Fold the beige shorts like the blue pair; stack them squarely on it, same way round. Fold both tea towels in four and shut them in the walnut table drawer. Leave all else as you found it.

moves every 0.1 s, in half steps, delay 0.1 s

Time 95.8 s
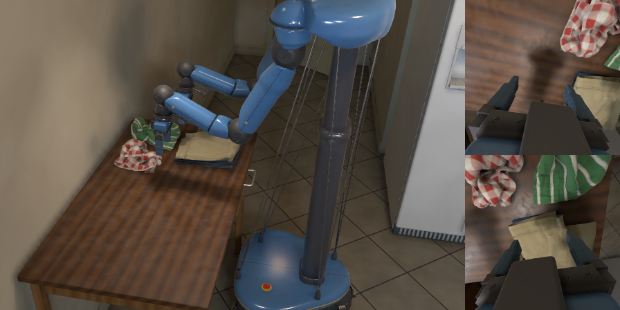C532 R454764744495600502518499598094e533729748 L438764681496600501518500598094e513728656

hold
hold
L493508508501506502460
L485522514501514502460
L477534523501520504460
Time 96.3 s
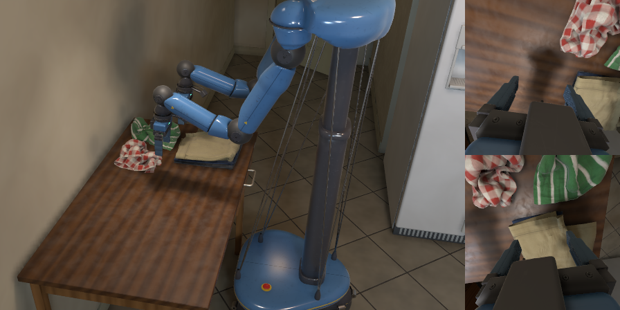C532 R454764744495600502518499598094e533729748 L437765682495600502520499598094e513728656

L471542531502524506500
L467546533502528506500
L469546532503528508470
L469544532503528508500
L471544531502526506500
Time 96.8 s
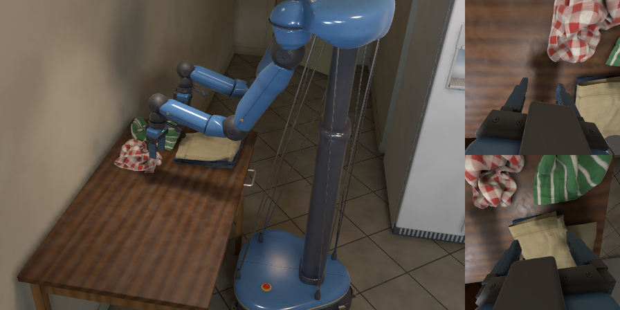C532 R454764744495600502518499598094e533729748 L429777690492600505542499591051e509726659

L476534524502522506500
L484524518501516504500
L492512509
L498502501501502502500
hold
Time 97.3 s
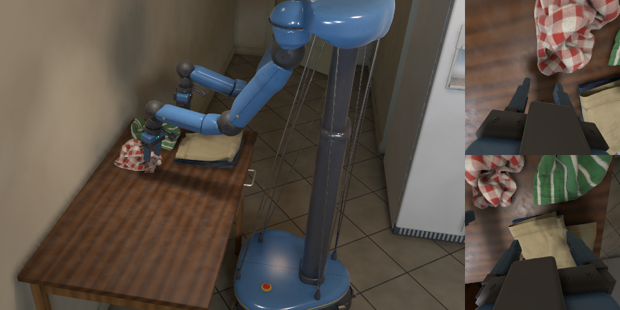C532 R454764744495600502518499598094e533729748 L424785696489599507557500582050e504723662

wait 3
L500500500
hold
L500500500
hold
hold
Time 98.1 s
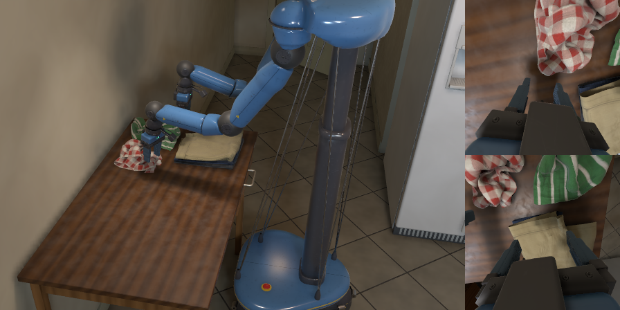C532 R454764744495600502518499598094e533729748 L423785695488599508558500582050e505723661

L502502499500508500500
L503506498497516500500
L504508499497524500500
L504510499497530500500
L506512498497532500500
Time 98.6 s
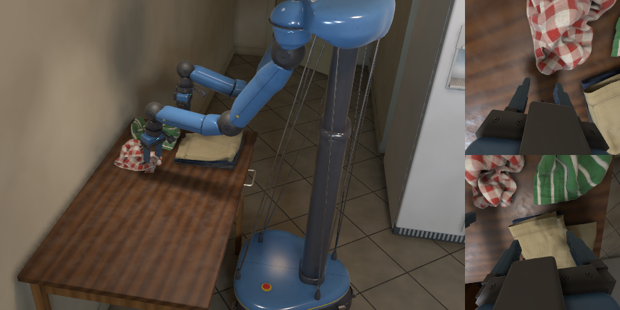C532 R454764744495600502518499598094e533729748 L424787695490599508569501572050e504723661

L506510498497532500500
L506510498497532500500
L506512498497534500500
L506512498497534500500
L503510498497532500500
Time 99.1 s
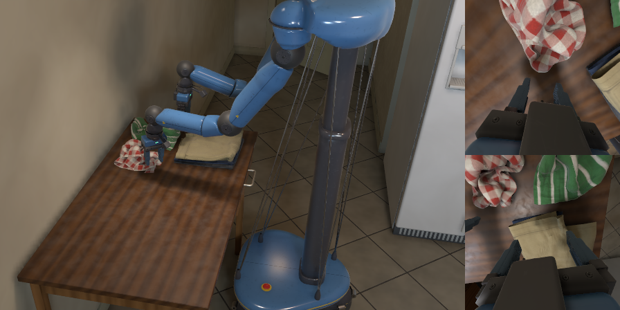C532 R454764744495600502518499598094e533729748 L426790694493599508588502547050e504723661

L503510498496532501500
L506510498496534501500
L507510499497534500500
L506512498497532500500
L505512496497532500500
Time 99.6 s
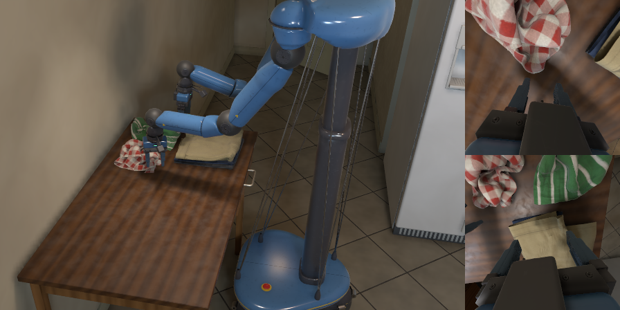C532 R454764744495600502518499598094e533729748 L427793694495600507599503516050e504723662

L505510496497534500500
L506510498497534500500
L506510498497532500500
L504510499497532500500
L504512499496532501500
